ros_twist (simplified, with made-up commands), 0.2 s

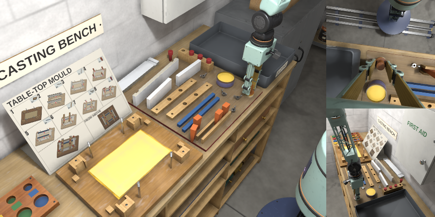R 508 -113 56, 1 -1 -100, 0 100 -1, 42. Camera 85 977 996, 47 -54 -70, -76 -65 0

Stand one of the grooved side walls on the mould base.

twist: {linear: {x: 0.000, y: 0.000, z: 0.007}, angular: {x: 0.00, y: 0.00, z: 0.00}}
gripper: {position: 0.042}
